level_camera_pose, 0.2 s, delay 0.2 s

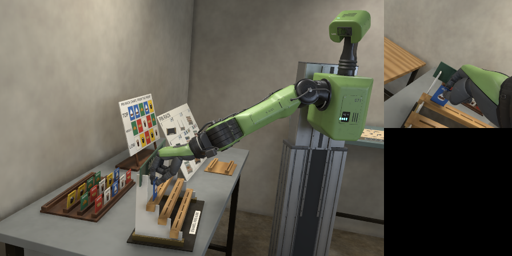R -70 381 902, -34 94 -3, -92 -33 19, 0, tips 20 49 121, 21 60 126, 5 34 76, -9 33 67. Base. Camera 552, 2 23 97, 100 -7 0
R482595475466594497408467519000t500500500i500500500m500500500r500500500 B500500500

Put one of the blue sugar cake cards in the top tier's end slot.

R482596476t500506497i499492497m500500501r499499500
